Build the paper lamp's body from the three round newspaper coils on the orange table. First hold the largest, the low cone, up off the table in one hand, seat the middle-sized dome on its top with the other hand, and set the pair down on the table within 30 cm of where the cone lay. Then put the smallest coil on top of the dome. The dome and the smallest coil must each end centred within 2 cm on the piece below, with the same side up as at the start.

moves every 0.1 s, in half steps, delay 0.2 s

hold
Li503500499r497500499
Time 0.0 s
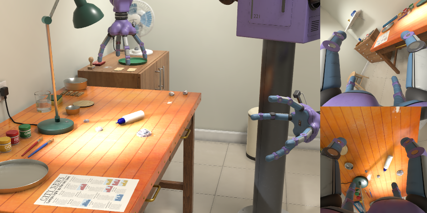C517 R456604772500600500529500404195t500390679i609500679m500609679r391500679 L593632598405507470470493595195t500610679i610500679m500390679r390500679

Li513500495r487500495
Li523500489r477500489
Li529500483r471500483
Li523500484r477500484
hold
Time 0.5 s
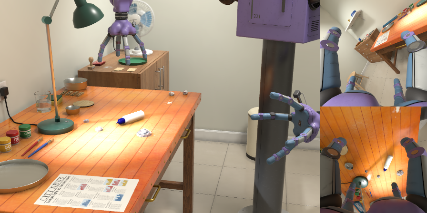C517 R456604772500600500529500404195t500390679i609500679m500609679r391500679 L593632598405507470470493595195t500610679i627500672m500390679r373500672

Li507500494r493500494
hold
hold
Ri503500499r497500499
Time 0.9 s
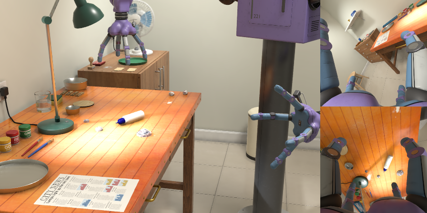C517 R456604772500600500529500404195t500390679i609500679m500609679r391500679 L593632598405507470470493595195t500610679i645500658m500390679r355500658

Ri513500494r487500494
Ri523500489r477500489
Ri526500486r474500486
Ri522500486r478500486
Ri515500488r485500488
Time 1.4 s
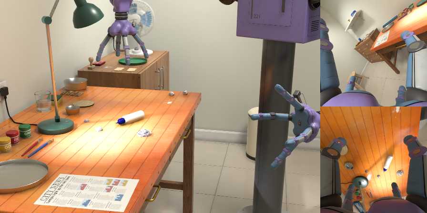C517 R456604772500600500529500404195t500390679i621500674m500609679r379500674 L593632598405507470470493595195t500610679i646500657m500390679r354500657

hold
Ri505500496r495500496
Rt500501500m500499500
R498502498t500512500m500488500
